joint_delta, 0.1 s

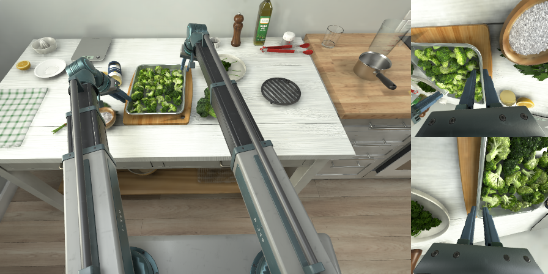R joints -14 198 198 11 -68 14, 903 82 62, 33 26 -91, 0 96 28, 15. L joints 20 113 87 22 -76 -21, 700 319 64, 36 -26 -90, 0 96 -27, 16. Torso joints 690. Camera 35 0 730, 58 -1 -82, -2 -100 0

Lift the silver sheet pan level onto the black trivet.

L500500500501501500500 T478
